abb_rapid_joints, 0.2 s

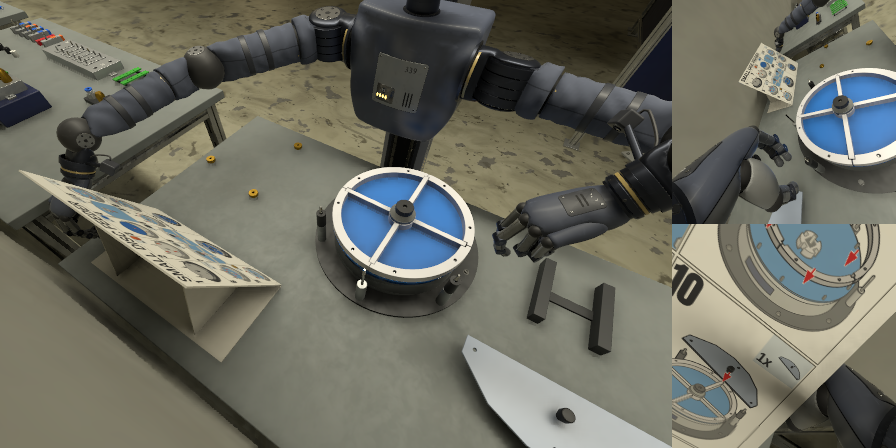R joints 82 42 -88 33 97 -47 -13, 732 -484 41, 0 0 -100, 100 0 0, 13, tips 15 34 123, 24 62 125, 6 61 124, -10 41 58, -21 41 52. L joints 102 82 -79 105 119 -80 -33, 441 350 243, 1 0 -100, -50 87 0, 29, tips 15 -25 124, 23 -69 126, 6 -68 125, -10 -40 66, -21 -39 59. Torso joints 604. Base. Camera 815 230 641, -52 -30 -80, -51 86 1
T_ROB_R: MoveAbsJ [82.3,41.8,-87.6,32.7,96.9,-47.4,-12.6], vmax, fine, tool0;
T_ROB_R: g_MoveTo 13.2;
T_ROB_R: Set_thumb [14.8,33.6,123.3];
T_ROB_R: Set_index [24.3,62.3,124.8];
T_ROB_R: Set_middle [5.6,61.2,124.4];
T_ROB_R: Set_ring [-9.8,40.7,57.8];
T_ROB_R: Set_little [-21.4,40.6,52.4];
T_ROB_L: MoveAbsJ [102.3,82.5,-79.4,105.3,118.7,-80.2,-33.3], vmax, fine, tool0;
T_ROB_L: g_MoveTo 29.0;
T_ROB_L: Set_thumb [15.0,-24.7,124.4];
T_ROB_L: Set_index [23.3,-69.0,125.6];
T_ROB_L: Set_middle [5.8,-68.3,125.2];
T_ROB_L: Set_ring [-9.8,-40.5,65.8];
T_ROB_L: Set_little [-21.2,-38.8,59.3];
Set_torso [604.2];
Set_base [0.0,0.0,0.0];

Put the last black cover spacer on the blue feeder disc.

T_ROB_R: MoveAbsJ [86.3,42.8,-90.1,33.9,98.9,-50.1,-13.7], vmax, fine, tool0;
T_ROB_R: g_MoveTo 0.0;
T_ROB_R: Set_thumb [16.9,50.0,117.0];
T_ROB_R: Set_index [21.8,52.3,121.1];
T_ROB_R: Set_middle [5.4,52.1,120.6];
T_ROB_R: Set_ring [-9.9,41.0,57.3];
T_ROB_R: Set_little [-21.4,41.6,50.9];
T_ROB_L: MoveAbsJ [102.4,82.6,-79.4,105.4,118.8,-80.3,-33.3], vmax, fine, tool0;
T_ROB_L: g_MoveTo 29.1;
T_ROB_L: Set_thumb [15.2,-24.4,124.4];
T_ROB_L: Set_index [23.3,-68.9,125.6];
T_ROB_L: Set_middle [5.8,-68.6,125.2];
T_ROB_L: Set_ring [-9.9,-40.6,65.1];
T_ROB_L: Set_little [-20.9,-38.8,59.3];
